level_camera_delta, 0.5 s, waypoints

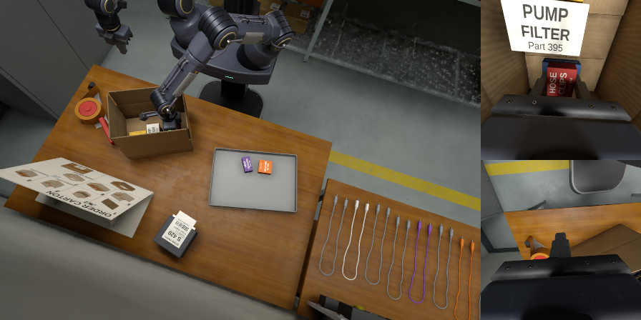R -407 915 765, 0 100 0, 95 0 -30, 0. L -217 1076 506, 0 100 0, -16 0 99, 49. Base. Camera 1937, 6 94 33, 100 -6 0

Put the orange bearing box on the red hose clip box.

R500500500500500499500 L500503500500500500512 B500500500
